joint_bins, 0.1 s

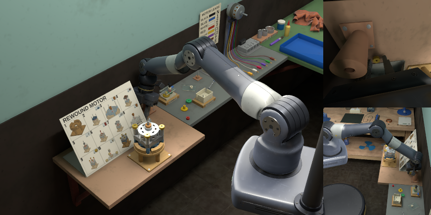R joints 30 85 34 21 69 -117, 629 -246 20, 7 34 -94, -98 21 0, 33. Torso joints 496. Base. Camera 54 1064 1189, 27 -74 -62, -94 -34 -1

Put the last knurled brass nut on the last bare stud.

128 128 128 128 128 128 31 128 128 128 128
